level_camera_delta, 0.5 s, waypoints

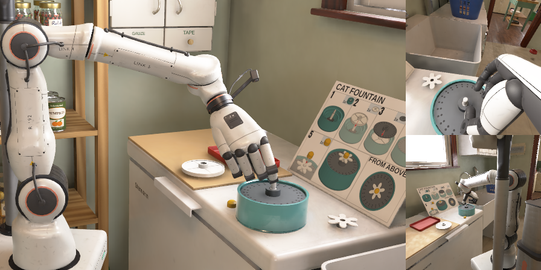R 174 492 1333, 43 90 11, 25 0 -97, 23, tips 24 35 155, 24 97 157, 9 62 105, -14 57 94, -31 56 84. Base. Camera 596, 1 28 96, 100 -4 0

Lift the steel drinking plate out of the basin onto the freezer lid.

R518530503500500500500t500500500i500501500m500500500r500500499l500500500 B500500500
